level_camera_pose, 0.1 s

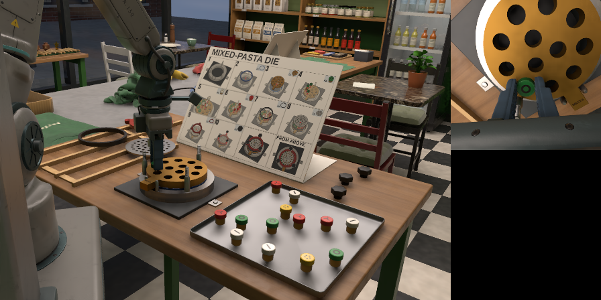R -141 375 879, 0 100 1, 35 1 -94, 22. Base. Camera 437, 1 36 93, 100 -3 0
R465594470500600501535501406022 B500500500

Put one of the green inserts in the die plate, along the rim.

R465594470500600501535501406000
